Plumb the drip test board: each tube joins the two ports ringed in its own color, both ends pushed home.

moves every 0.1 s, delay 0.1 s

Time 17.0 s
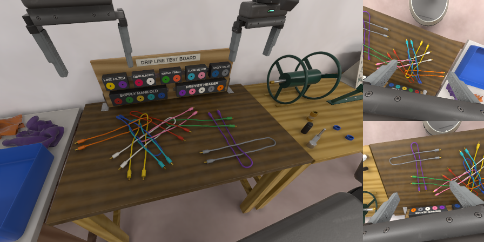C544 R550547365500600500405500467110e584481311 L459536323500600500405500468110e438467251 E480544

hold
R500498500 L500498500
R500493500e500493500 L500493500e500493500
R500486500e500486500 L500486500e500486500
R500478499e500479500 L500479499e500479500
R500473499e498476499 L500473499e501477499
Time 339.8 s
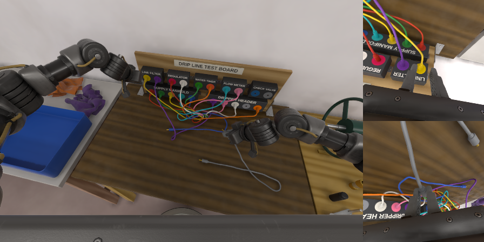C555 R553656345471582549414500449014e632595285 L448628401513580558402500522028e393570320 E500554

R533498520499522499500
R533497520499522499500
R532497520500521500500e499492506
R533498522500521500500
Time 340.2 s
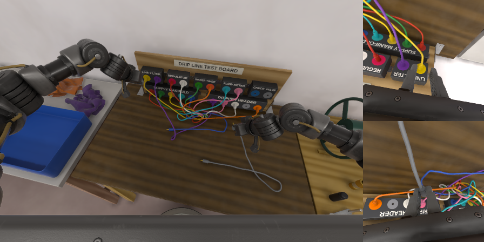C555 R565655353486583555403500476014e632593286 L448628401513580558402500522028e392570320 E500554

R533499524500521499500
R529501527500519500500
R525505529500517500500
R520509531500513500500
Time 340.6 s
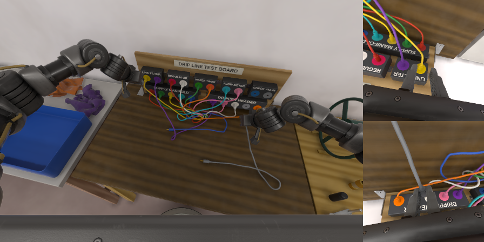C555 R578655362501583556400500503014e631592289 L448628401513580558402500522028e392570320 E500554

R516510532500510499500
R513510531500507499500
R510511528500506500500
R508512524500504500500
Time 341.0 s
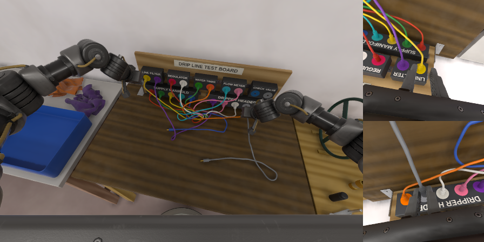C555 R585659375510583555402500518014e625594294 L448628401513580558402500522028e393570320 E500554

R507512520501503500500e491501508
R504511515
R503509510
R501506504
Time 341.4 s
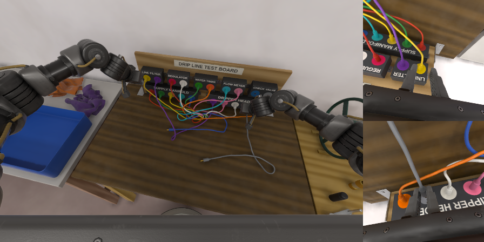C555 R588664382512583555402500522014e622594296 L448628401513580558402500522028e393570320 E500554

hold
hold
hold
hold
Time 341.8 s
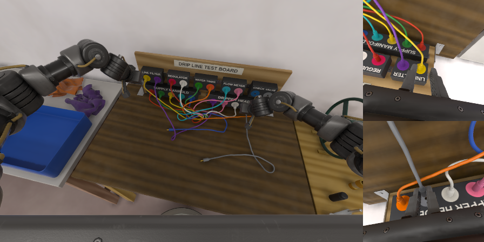C555 R588665383512583555402500522014e622595297 L448628401513580558402500522028e393570320 E500554

R501500503
R501500506
R501500507
R501499507
R502499508
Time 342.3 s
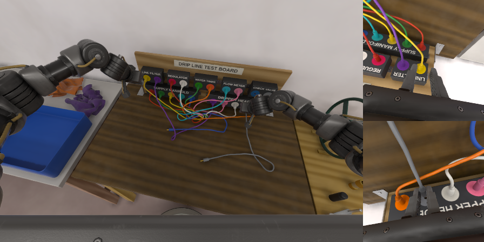C555 R588665385512583555402500522014e620594298 L448628401513580558402500522028e393570320 E500554

R502499509
R502500506
hold
hold
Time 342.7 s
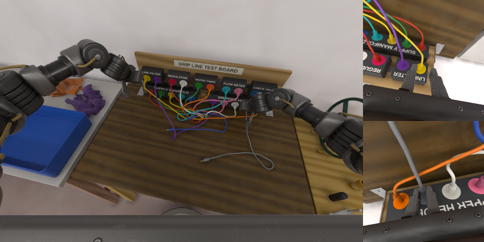C555 R589665387512583555402500522014e619594299 L448628401513580558402500522028e393570320 E500554

R501500506
R502500510502500500500
R503500514503501499500
R502500514
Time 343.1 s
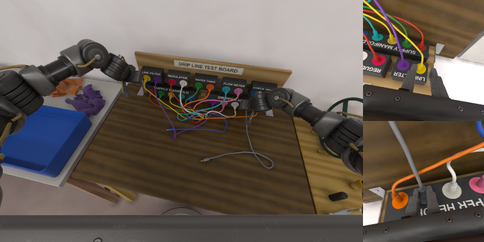C554 R590665389513582555402500522014e619594300 L448628401513580558402500522028e393570321 E500554

R503500513
hold
R502500511503500500500
hold
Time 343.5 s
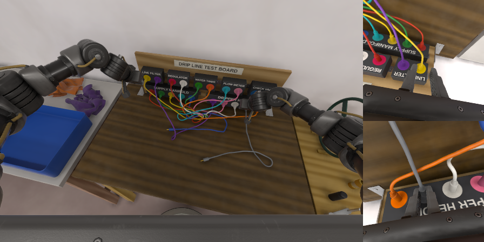C554 R590665391513582555402501522014e618594301 L448628401513580558402500522028e393570321 E500554

hold
hold
R500500503
R499500499
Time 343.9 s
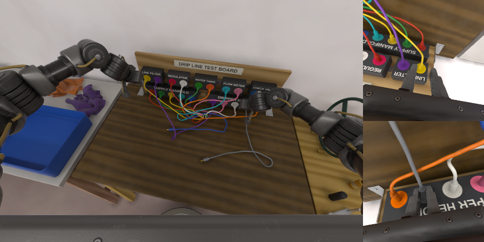C554 R590665391513582556402501522014e618594301 L448628401513580558402500522028e393570321 E500554

R499500498
hold
hold
R498500499500500501515
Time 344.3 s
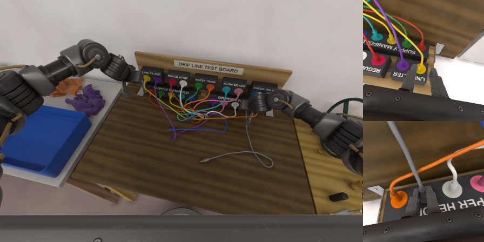C555 R590665390514581557403501522014e619595299 L448628401513580558402500522028e392570320 E500554

hold
hold
hold
R500497498
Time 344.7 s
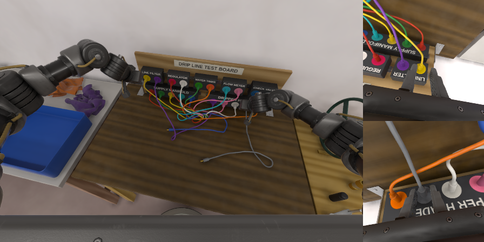C555 R589665389513581557403500522029e619595299 L448628401513580558402500522028e393570320 E500554

R499490493
R498480487
R496466479e514487496
R495454473e516482497
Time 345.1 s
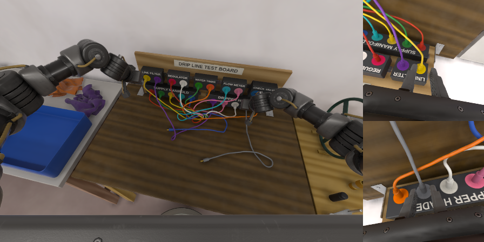C555 R589660386513581557403500522029e621594298 L448628401513580558402500522028e392570320 E500554

R493446471500499500500
R492447471499498500500
R489454470499493499500e511473504
R484466470499487499500e517469500
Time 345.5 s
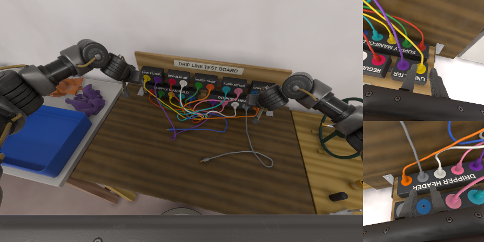C555 R586641375511581558402499520029e627587297 L448628401513580558402500522028e393570320 E500554

R482482472499482499500e520474493
R481498477499480500500e517489487
R481507481499478501500
R481510483499478501500
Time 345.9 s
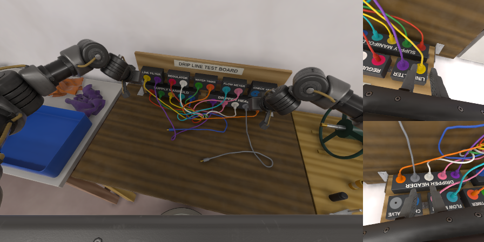C555 R578636365496581558400500493029e634579293 L448628401513580558402500522028e393570320 E500554

R482509483500478500500e509510482
R481509483500478500500
R481509482500478500500
R481509483500479501500
